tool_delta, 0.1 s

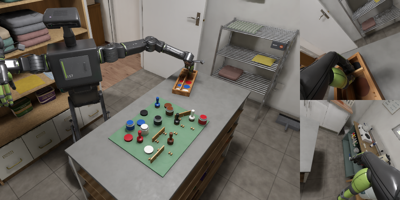R -594 527 703, 0 100 0, 34 0 -94, 96, tips 15 -12 123, 21 106 124, 4 106 125, -13 107 122, -28 104 102. L 330 861 1447, 4 100 7, -31 8 -95, 0, tips 15 -38 123, 24 -52 125, 7 -52 125, -10 -43 56, -22 -42 51. Base. Camera 908, 0 62 78, 100 0 0

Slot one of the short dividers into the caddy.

R500500500 L499501508500500500500t505466482i495517491m497518489r500501500l501500500 B500500500
